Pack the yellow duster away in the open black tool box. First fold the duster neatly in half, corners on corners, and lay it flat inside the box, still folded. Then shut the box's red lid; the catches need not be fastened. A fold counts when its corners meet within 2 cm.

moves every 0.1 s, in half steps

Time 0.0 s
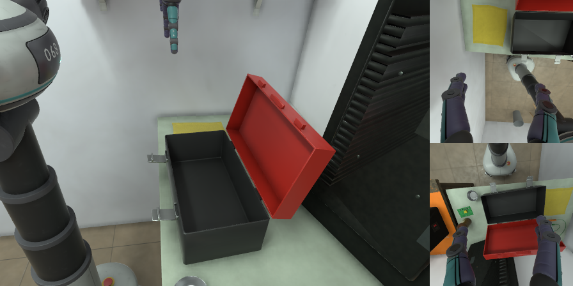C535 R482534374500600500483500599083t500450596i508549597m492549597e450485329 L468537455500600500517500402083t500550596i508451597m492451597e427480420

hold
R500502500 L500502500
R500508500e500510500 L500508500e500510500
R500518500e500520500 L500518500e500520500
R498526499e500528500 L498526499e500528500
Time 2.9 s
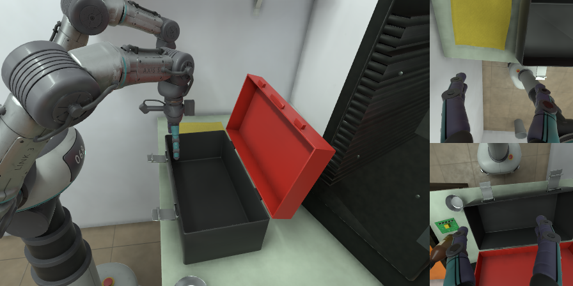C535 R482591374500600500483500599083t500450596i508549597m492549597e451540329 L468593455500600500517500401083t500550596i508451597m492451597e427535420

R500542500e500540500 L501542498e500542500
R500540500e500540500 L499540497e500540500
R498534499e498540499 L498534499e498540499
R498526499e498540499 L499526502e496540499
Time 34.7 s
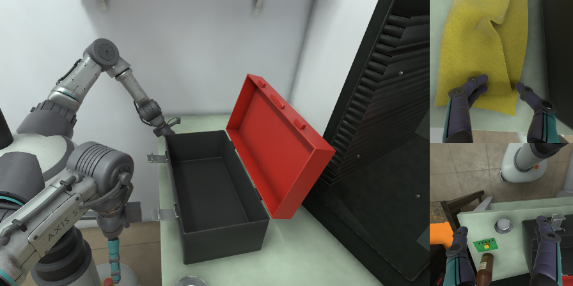C535 R466604316500600500483500599083t500450596i508549597m492549597e438570269 L473652459549587509517500401036t500524596i508477597m492477597e418572457

L501472498496488505500t500502500
L503476497493476508500
L505486498491466514500m500499500
L506496500492460516500e605468380
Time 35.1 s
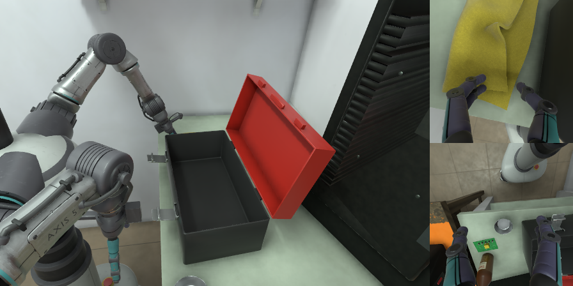C535 R466604316500600500483500599083t500450596i508549597m492549597e438570269 L474648459540591513536497407038t500525596i508475597m492476597e427563445

L511498498492456516500e616496356
L514496496490454518500e598526363
L512498496487454519500e572544390
L510498495487452519500
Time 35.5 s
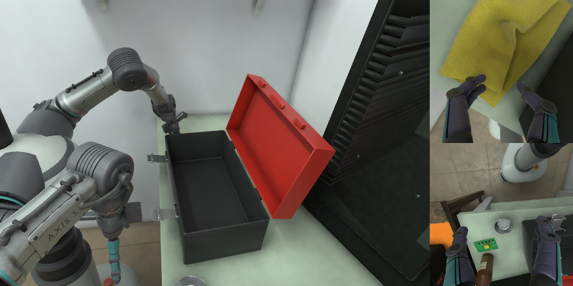C535 R466604316500600500483500599083t500450596i508549597m492549597e438570269 L476648459522596516566498425039t500525596i508475597m492475597e448566418

L510498495489452519500
L508500496489450519500
L510500497489450519500
L510500497489450519500
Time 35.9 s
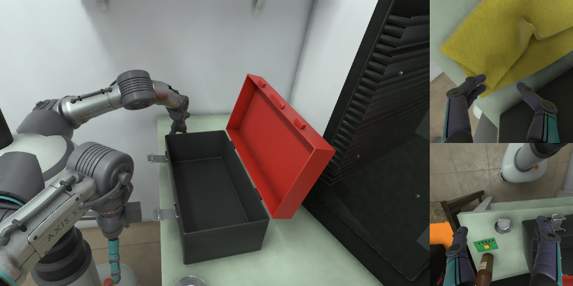C535 R466604316500600500483500599083t500450596i508549597m492549597e438570269 L478648458502599512588504453039t500525596i508475597m492475597e455576410

L509504499490456518500
L506510500491464514500
L504516499493476508500
L503518499497488503500
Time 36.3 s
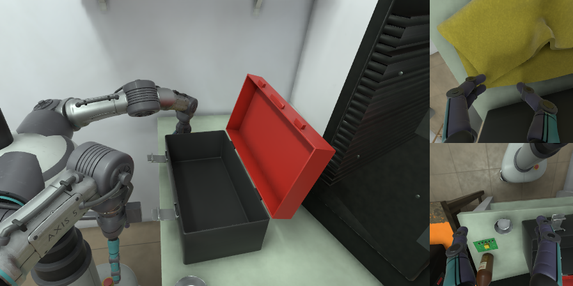C535 R466604316500600500483500599083t500450596i508549597m492549597e438570269 L479651457491599506596510474039t500525596i508475597m492475597e457583412

L500514500
hold
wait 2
L500502500
L500506500
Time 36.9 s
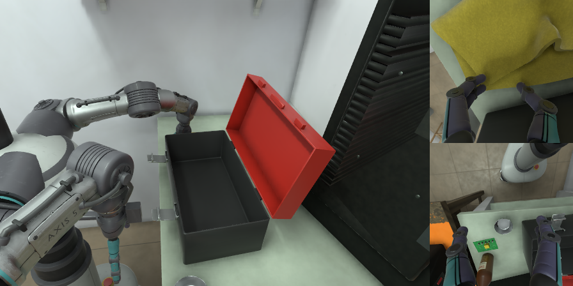C535 R466604316500600500483500599083t500450596i508549597m492549597e438570269 L479652457491599506596510475039t500525596i508475597m492475597e457585412

L500510500
L500512500502502501500
L500510500
L500508500
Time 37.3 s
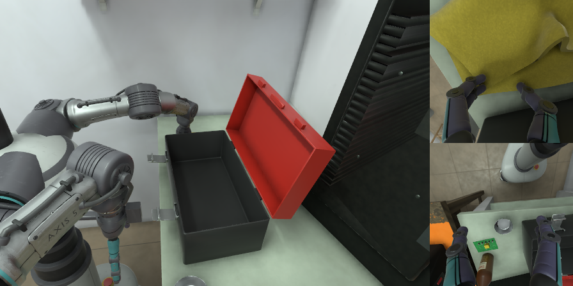C535 R466604316500600500483500599083t500450596i508549597m492549597e438570269 L479655457491599506596511474039t500525596i508475597m492475597e457586412

hold
hold
hold
L498502499498494499500t500504500i500497500m500497500
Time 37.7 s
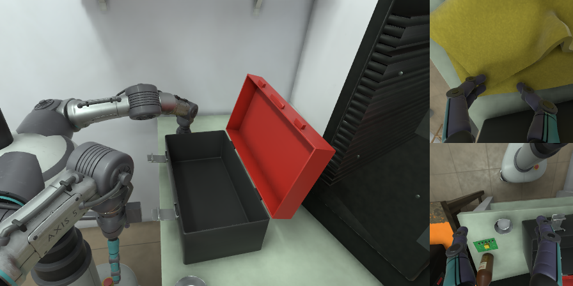C535 R466604316500600500483500599083t500450596i508549597m492549597e438570269 L479655457491599506596511474039t500525596i508475597m492475597e457586413

L494502500499486497500t500509500i500493500m500493500
L492502499499486497500t500514500i500490500m500490500
L492500497501488498500t500518499i500486500m500486500
L492500497501488498500t500517498m500488499
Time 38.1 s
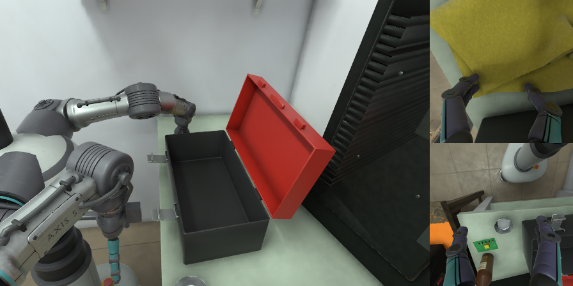C535 R466604316500600500483500599083t500450596i508549597m492549597e438570269 L477655457492600505598509484063t500538596i508464597m492464597e457586412

L492500497499488497500t500513498m500494500
L492500499499490497500t500508498i500498499
L494500500501492498500t500503499
L494500498500492500500t500500499i500501500
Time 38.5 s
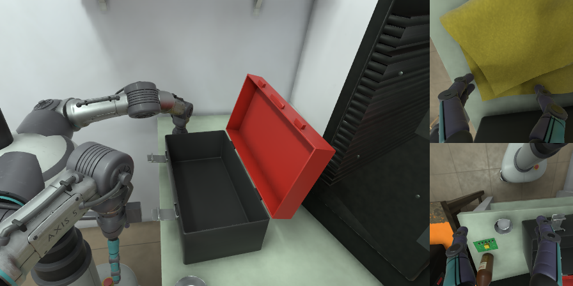C535 R466604316500600500483500599083t500450596i508549597m492549597e438570269 L476656457493600504599507491076t500548594i508461597m492461597e457585412

L494500498500492500500t500495502
L494500500t500493502
Lt500493502
L500500500t500493502
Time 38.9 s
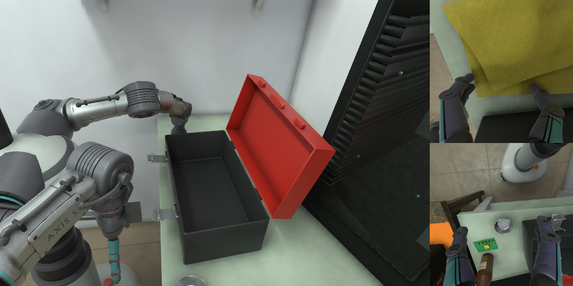C535 R466604316500600500483500599083t500450596i508549597m492549597e438570269 L475655456493600504600507494070t500542596i508461597m492461597e457584412

Lt500494501
hold
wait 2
L498496499
L498490499
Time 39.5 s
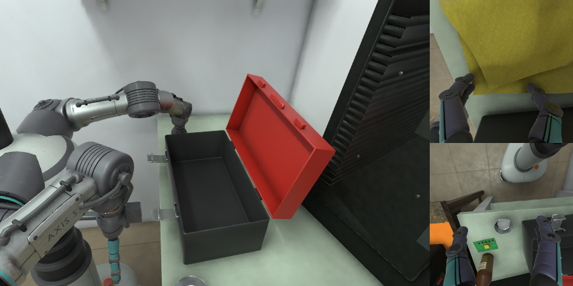C535 R466604316500600500483500599083t500450596i508549597m492549597e438570269 L475655456493600504600507494067t500539596i508461597m492461597e457584412

L500488500
L502488501t500501500
hold
Lt500502500
